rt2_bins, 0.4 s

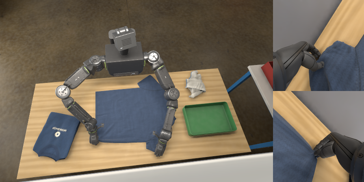R 575 -280 20, 0 0 -100, 100 -2 0, 0, tips 11 33 105, 19 42 105, 5 43 106, -11 38 102, -23 40 92. L 694 177 14, 0 0 -100, -90 43 0, 23, tips 13 -26 103, 17 -62 105, 4 -61 105, -11 -61 103, -23 -63 91. Base. Camera 798 -9 1320, -44 6 -90, 12 99 1

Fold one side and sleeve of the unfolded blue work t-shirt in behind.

0 128 128 128 128 128 128 255 128 128 128 128 128 128 128 128 128 128 128 128 128 128 128 129 128 146 128 128 128 142 128 128 128 128 128 128 128 128 128 128 128 128 128 128 128 128 128 128
